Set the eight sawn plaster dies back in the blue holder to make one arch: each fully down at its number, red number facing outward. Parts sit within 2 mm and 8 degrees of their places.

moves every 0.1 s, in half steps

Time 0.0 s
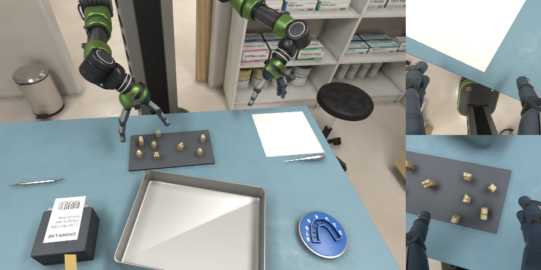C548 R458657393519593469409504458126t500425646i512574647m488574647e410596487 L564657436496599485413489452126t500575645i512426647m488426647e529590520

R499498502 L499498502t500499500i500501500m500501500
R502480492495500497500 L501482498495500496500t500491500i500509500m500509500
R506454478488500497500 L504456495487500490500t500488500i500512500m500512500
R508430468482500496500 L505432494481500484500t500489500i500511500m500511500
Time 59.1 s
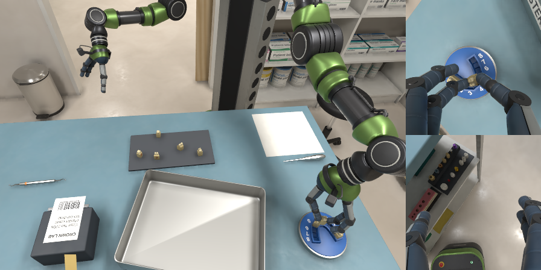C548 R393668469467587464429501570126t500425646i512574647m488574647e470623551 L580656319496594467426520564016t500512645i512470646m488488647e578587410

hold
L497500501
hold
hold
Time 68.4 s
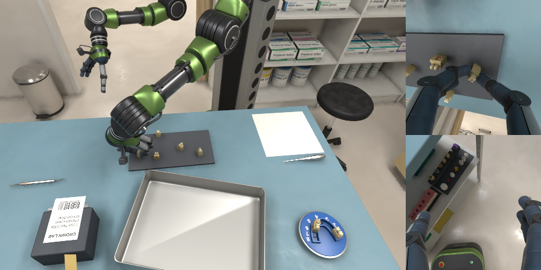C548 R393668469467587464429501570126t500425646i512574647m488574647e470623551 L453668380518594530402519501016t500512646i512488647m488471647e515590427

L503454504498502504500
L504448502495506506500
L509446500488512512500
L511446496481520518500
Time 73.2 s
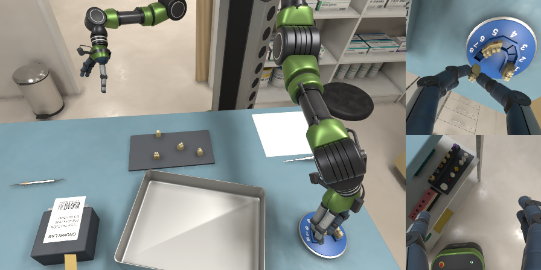C548 R393668469467587464429501570126t500425646i512574647m488574647e470623551 L581657312494594466589520540016t500512646i512488647m488471647e565589410

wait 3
L498496504
hold
L497496505
hold
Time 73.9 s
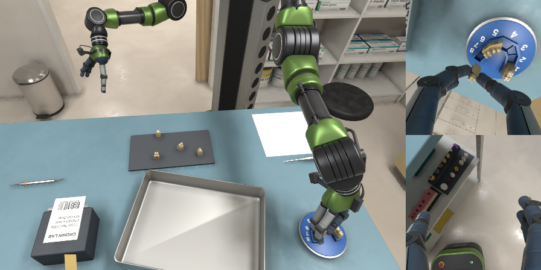C548 R393668469467587464429501570126t500425646i512574647m488574647e470623551 L580657312494594465589521540016t500512646i512488647m488471647e565589410

L498496504
hold
hold
L501506503499498502500
L501516503
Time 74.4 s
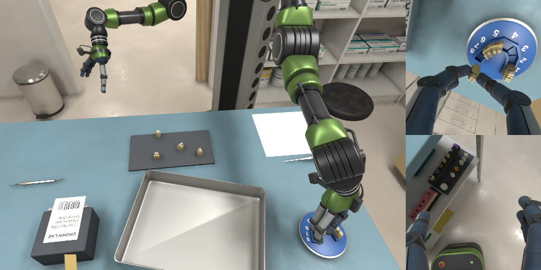C548 R393668469467587464429501570126t500425646i512574647m488574647e470623551 L580658312494594465589521540016t500512646i512488647m488471647e565589410

L501526503
L501528503499500502500
L501526503
L501522503
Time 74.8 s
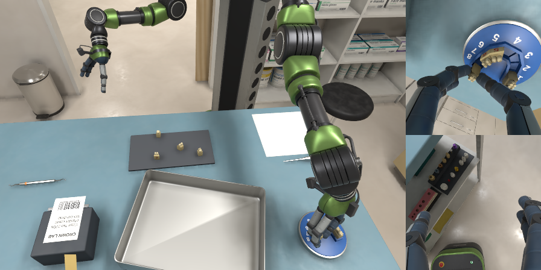C548 R393668469467587464429501570126t500425646i512574647m488574647e470623551 L580663312493593465589522540016t500512646i512488647m488471647e565588409

L498518504
L500512504
L500506504
hold
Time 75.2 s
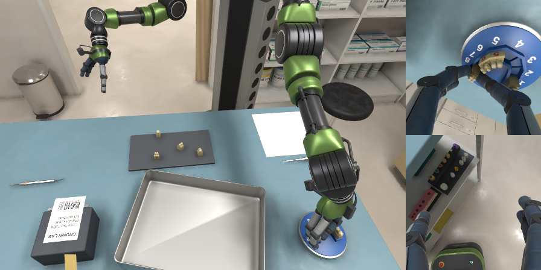C548 R393668469467587464429501570126t500425646i512574647m488574647e470623551 L580666312493593465589522540016t500512646i512488647m488471647e565586408

hold
hold
Lt500511500i500492500
Lt500514499i500489500
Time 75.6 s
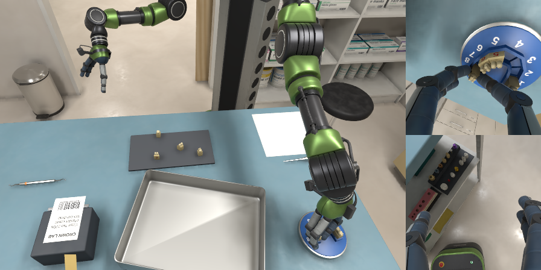C548 R393668469467587464429501570126t500425646i512574647m488574647e470623551 L580666312493593465589522540018t500514646i512488647m488471647e565586408

Lt500513498i500490499
Lt500504500i500495500
Lt500497501i500501500
Lt500494501i500503500
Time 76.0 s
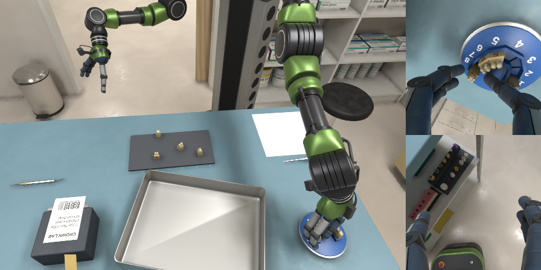C548 R393668469467587464429501570126t500425646i512574647m488574647e470623551 L580666312493593465589522540031t500523645i512479646m488471647e565586408

Li500503500
hold
hold
hold
L498484504
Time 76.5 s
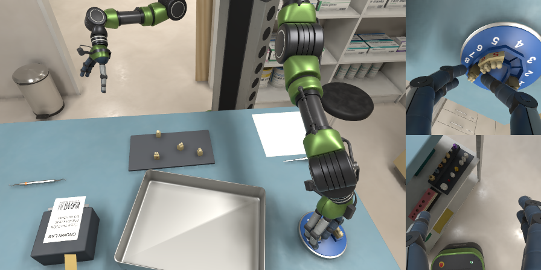C548 R393668469467587464429501570126t500425646i512574647m488574647e470623551 L580666312493593465589522540026t500519645i512482646m488471647e565586408

L498470504
L498454504499496502500
L493446506498490504500
L472442509497478507500
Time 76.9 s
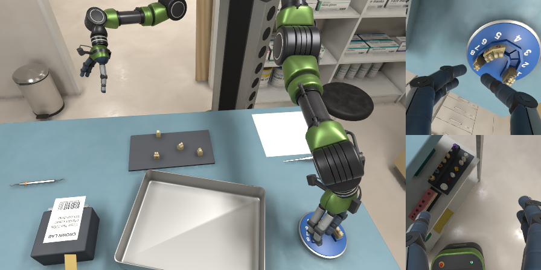C548 R393668469467587464429501570126t500425646i512574647m488574647e470623551 L580658312493593464587524544026t500519645i512482646m488471647e565589410

L444446516496470514500
L416452523494464517500
L401460529492462518500
L391470535491460520500
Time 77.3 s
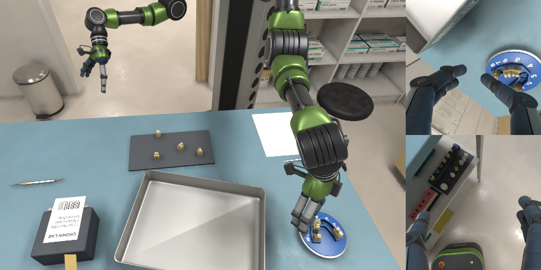C548 R393668469467587464429501570126t500425646i512574647m488574647e470623551 L565650316493591458572534561026t500519645i512482646m488471647e560594414

L389478539490462522500
L389482543491464524500
L390486546490464526500
L394488548492464527500
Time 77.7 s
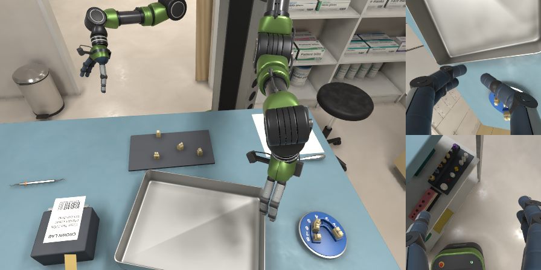C548 R393668469467587464429501570126t500425646i512574647m488574647e470623551 L544647323490586451550547573026t500519645i512482646m488471647e554601422

L395492550491466529500
L397494551495468531500
L398496554496468531500
L399496556501468531500
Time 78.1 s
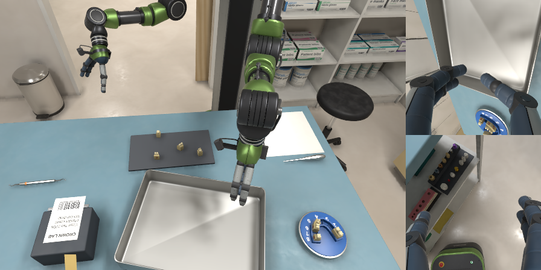C548 R393668469467587464429501570126t500425646i512574647m488574647e470623551 L525646332486582445524557579026t500519645i512482646m488471647e550607430

L401498560503468532500
L402498563507470532500
L405500566512470532500
L405500566518472528500
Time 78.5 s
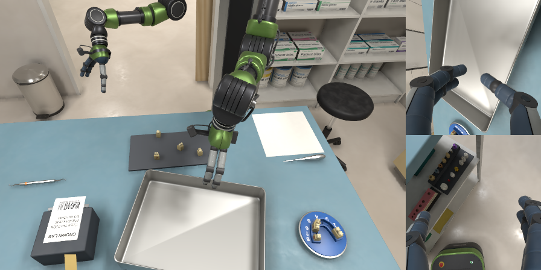C548 R393668469467587464429501570126t500425646i512574647m488574647e470623551 L507646344481582446497554584026t500519645i512482646m488471647e546611438

L409502568523472526500
L411504567527472522500
L415506568531472519500
L419508570533474513500
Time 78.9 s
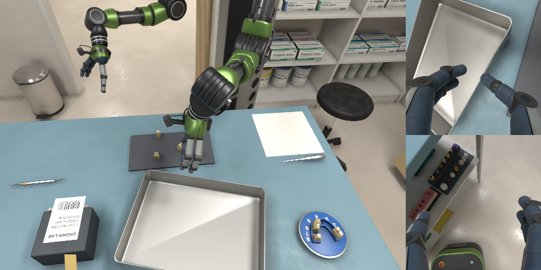C548 R393668469467587464429501570126t500425646i512574647m488574647e470623551 L491647356479588457475537589026t500519645i512482646m488471647e543612441

L422510572537476511500
L425512571539478507500
L429516571539478503500
L436520567538480500500
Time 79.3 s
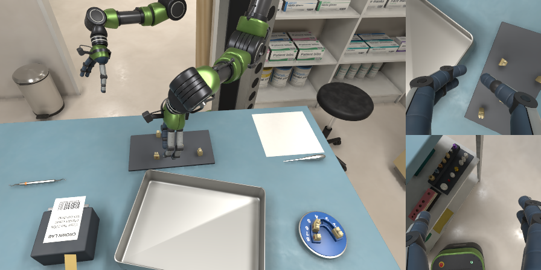C548 R393668469467587464429501570126t500425646i512574647m488574647e470623551 L478650370482595476461515591026t500519645i512482646m488471647e538610440

L442524563536484499500
L457526550530488501500
L470522537523492502500
L484514519514496502500
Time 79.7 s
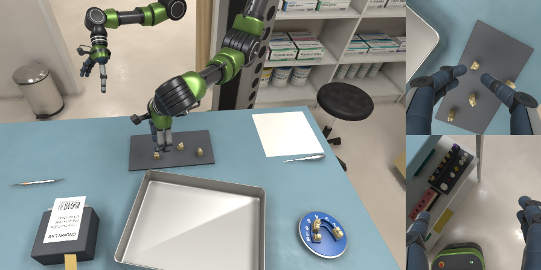C548 R393668469467587464429501570126t500425646i512574647m488574647e470623551 L470655378483598493454499589026t500519645i512482646m488471647e534609440

L496506509
hold
hold
L501498503
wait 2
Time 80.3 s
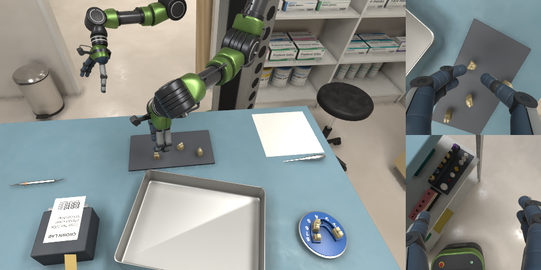C548 R393668469467587464429501570126t500425646i512574647m488574647e470623551 L469655379483598494454497589026t500519645i512482646m488471647e534608439

L502500501
hold
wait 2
L502516501500498500500
L501536503
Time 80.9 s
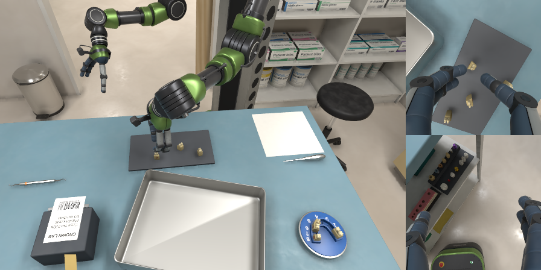C548 R393668469467587464429501570126t500425646i512574647m488574647e470623551 L469656379483598494454497588026t500519645i512482646m488471647e534608439

L503548504
L501548503
L502544501
L502536501
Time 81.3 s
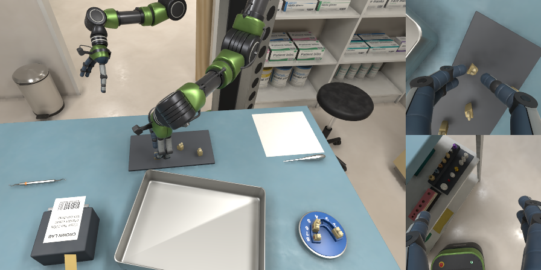C548 R393668469467587464429501570126t500425646i512574647m488574647e470623551 L470665379483598495453497588026t500519645i512482646m488471647e534609439

L502526501
L501516503
L501508503
hold
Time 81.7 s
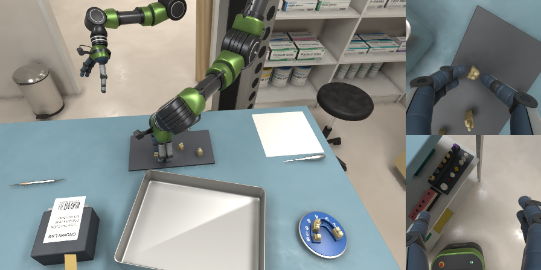C548 R393668469467587464429501570126t500425646i512574647m488574647e470623551 L470669379483598494453497588026t500519645i512482646m488471647e534608439

hold
hold
Lt500493500i500507500
hold
hold
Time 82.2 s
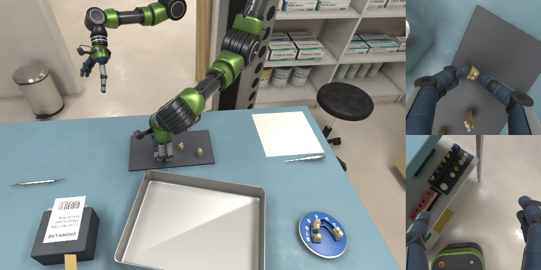C548 R393668469467587464429501570126t500425646i512574647m488574647e470623551 L470669379483598494453497588018t500514645i512487647m488471647e534609439

hold
Lt500497500i500503500
Li500505500
Lt500496499i500506499
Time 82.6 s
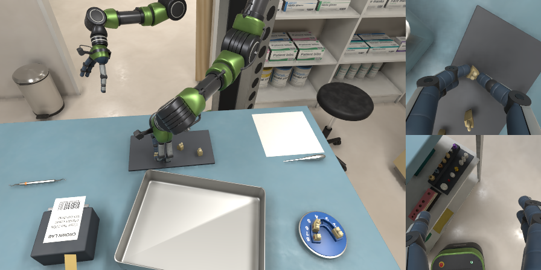C548 R393668469467587464429501570126t500425646i512574647m488574647e470623551 L470669379483598494453497588017t500513646i512487648m488471647e534609439

Lt500495499i500507498
Li500508497
Lt500495498
hold
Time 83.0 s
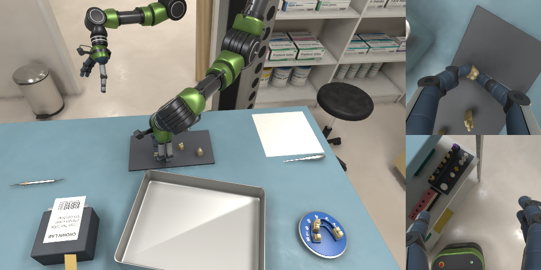C548 R393668469467587464429501570126t500425646i512574647m488574647e470623551 L470669379483598494453497588016t500512646i512488647m488471647e534609439

hold
L502488501
L501476503
L501462503
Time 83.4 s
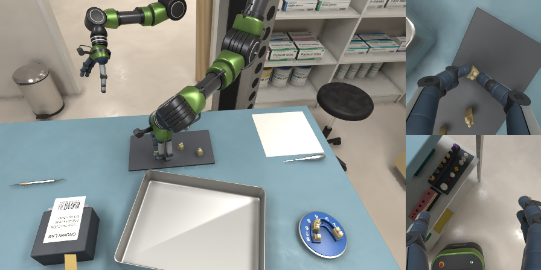C548 R393668469467587464429501570126t500425646i512574647m488574647e470623551 L470667379483598494453497588016t500512646i512488647m488471647e534609440

L501456503
L502448501500498500500
L503444499499496502500
L508448497496484505500
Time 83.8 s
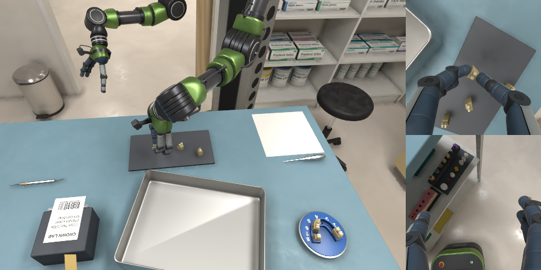C548 R393668469467587464429501570126t500425646i512574647m488574647e470623551 L470658379482598493451497587016t500512646i512488647m488471647e534609440

L516456494493474506500
L528462487492464507500
L539466478491460509500
L550472468490458511500
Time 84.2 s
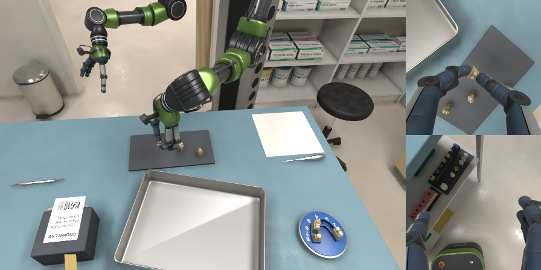C548 R393668469467587464429501570126t500425646i512574647m488574647e470623551 L475651375480597484433498574016t500512646i512488647m488471647e539613444

L559478464493456510500
L565484460493456510500
L570486458496456509500
L573492457496456509500
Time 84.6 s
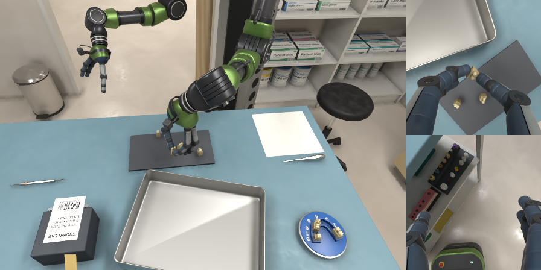C548 R393668469467587464429501570126t500425646i512574647m488574647e470623551 L486648367480595476416496553016t500512646i512488647m488471647e546616448

L575496458497456507500
L575498458498456508500
L577498459498456508500
L578498457498456508500
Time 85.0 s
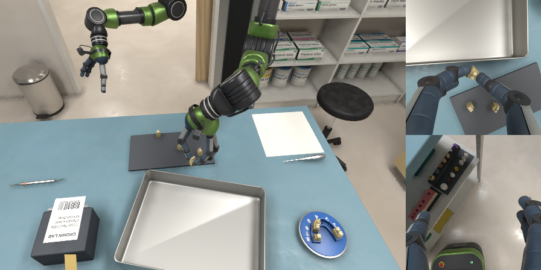C548 R393668469467587464429501570126t500425646i512574647m488574647e470623551 L500648359482594470404491528016t500512646i512488647m488471647e551618451

L579498458499456506500
L579498459499456506500
L580498462501456507500
L579498464501454507500
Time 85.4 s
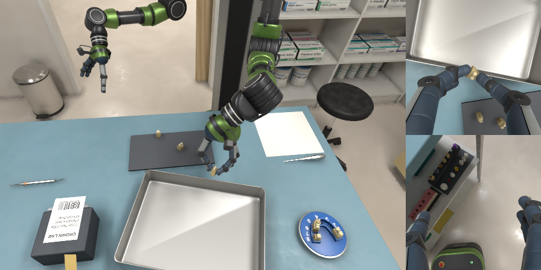C548 R393668469467587464429501570126t500425646i512574647m488574647e470623551 L515648351487593466401487501016t500512646i512488647m488471647e555618452

L579498464501454507500
L579498464501456507500
L580498465501456507500
L582498466501456507500
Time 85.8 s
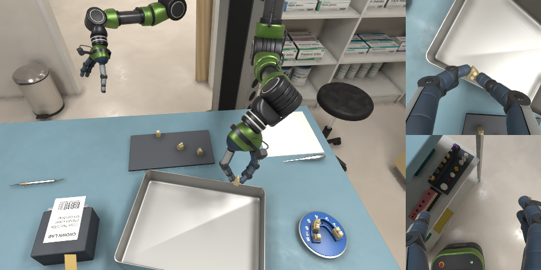C548 R393668469467587464429501570126t500425646i512574647m488574647e470623551 L529648344492593465406482473016t500512646i512488647m488471647e558619452

L581498467501456507500
L581496467501456507500
L583496468502456505500
L583498468502454505500
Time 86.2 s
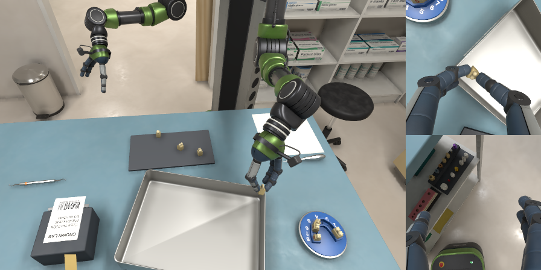C548 R393668469467587464429501570126t500425646i512574647m488574647e470623551 L542648338497594465416479450016t500512646i512488647m488471647e561618451

L582500470505454504500
L583504473505456504500
L583504473505456504500
L585508474505456503500
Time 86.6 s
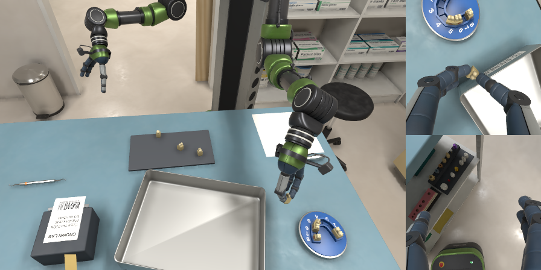C548 R393668469467587464429501570126t500425646i512574647m488574647e470623551 L560649331504595469437478426016t500512646i512488647m488471647e563617447

L585510474507456503500
L584512475508456502500
L581512478511456501500
L576514480513458500500
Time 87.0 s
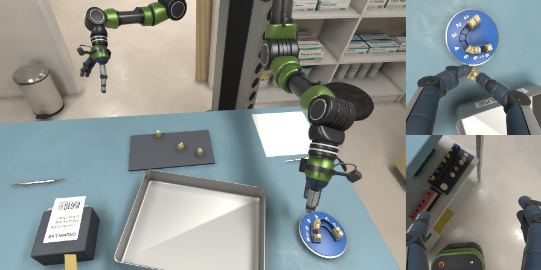C548 R393668469467587464429501570126t500425646i512574647m488574647e470623551 L575652327510597477460483410016t500512646i512488647m488471647e566614441

L570518482516458499500
L562520485516462499500
L550522488516466499500
L535518492514470498500
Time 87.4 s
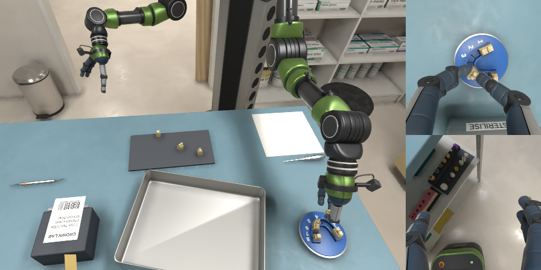C548 R393668469467587464429501570126t500425646i512574647m488574647e470623551 L586656324515598491482493402016t500512646i512488647m488471647e569609433

L522514495511476496500
L512506499506486496500
hold
hold
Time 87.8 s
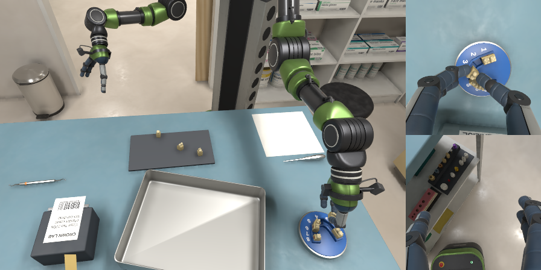C548 R393668469467587464429501570126t500425646i512574647m488574647e470623551 L588658323517599496491497400016t500512646i512488647m488471647e569606429

hold
hold
L499506502503498499500
L497514501505498498500
L497522501
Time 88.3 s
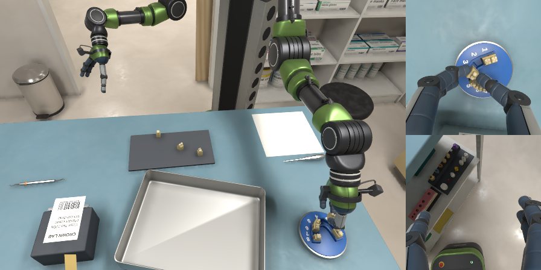C548 R393668469467587464429501570126t500425646i512574647m488574647e470623551 L588659323518598498491500400016t500512646i512488647m488471647e569606428

L499528502
L499528502
L499524502
L499518502
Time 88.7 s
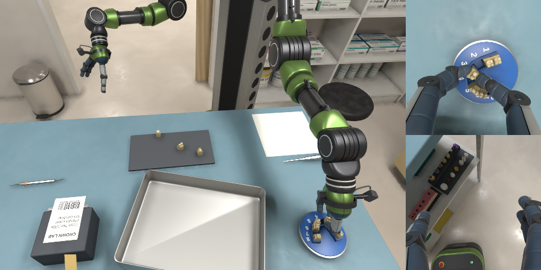C548 R393668469467587464429501570126t500425646i512574647m488574647e470623551 L588665323518598499491500400016t500512646i512488647m488471647e569605427

L500514504
hold
hold
hold
hold
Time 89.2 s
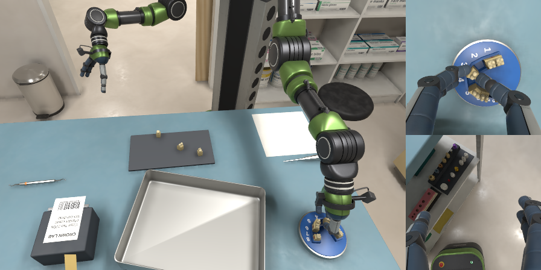C548 R393668469467587464429501570126t500425646i512574647m488574647e470623551 L588666323518598498491500400016t500512646i512488647m488471647e569605427

hold
Lt500513499i500491500
Lt500512498i500489499
Lt500511497
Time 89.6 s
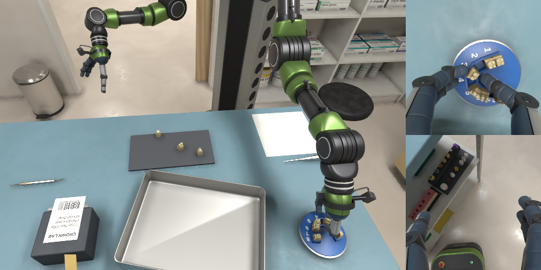C548 R393668469467587464429501570126t500425646i512574647m488574647e470623551 L588666323518598498491500400029t500522644i512481647m488471647e569605427

L499498502t500504500i500496500
Lt500498501i500501500
Lt500496502i500503500
Lt500496501i500503500
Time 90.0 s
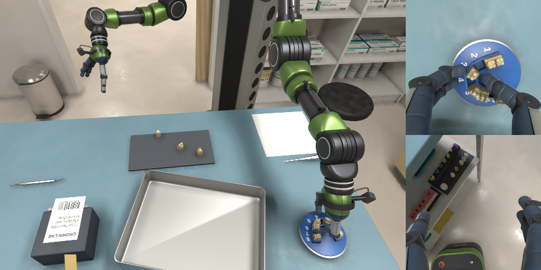C548 R393668469467587464429501570126t500425646i512574647m488574647e470623551 L588666323518598498491500400029t500521645i512480647m488471647e569605427

Lt500497501
hold
Lt500499500i500501500
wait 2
L501484503
L498470504
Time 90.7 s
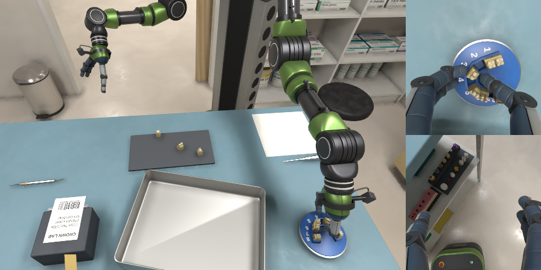C548 R393668469467587464429501570126t500425646i512574647m488574647e470623551 L588666323518598498491500400025t500519645i512482647m488471647e569605427

L495454506497502501500
L484446510494504504500
L455444521486508507500
L424448531481512509500
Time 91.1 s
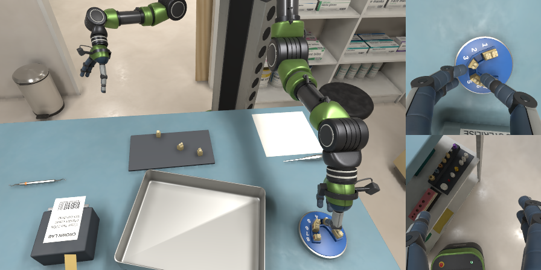C548 R393668469467587464429501570126t500425646i512574647m488574647e470623551 L584657324516599494489496401025t500519645i512482647m488471647e568608431

L397458545476516509500
L388464551474520508500
L385472557477522507500
L386476559480524506500
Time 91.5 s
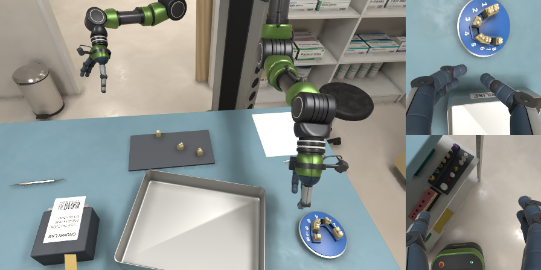C548 R393668469467587464429501570126t500425646i512574647m488574647e470623551 L565650332509597478478480404025t500519645i512482647m488471647e562616446

L386482564482524505500
L389486567485526504500
L392494571489526504500
L393502574495526502500
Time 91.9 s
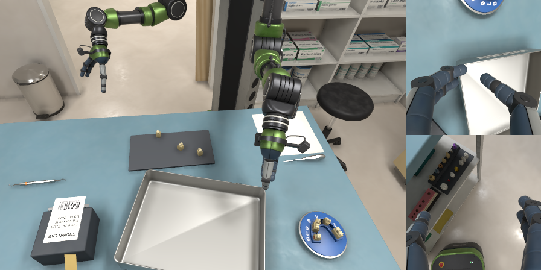C548 R393668469467587464429501570126t500425646i512574647m488574647e470623551 L545648344503594467464470412025t500519645i512482647m488471647e559621461

L396510577500528500500
L399516579504528497500
L404518583508528497500
L405520586513526495500
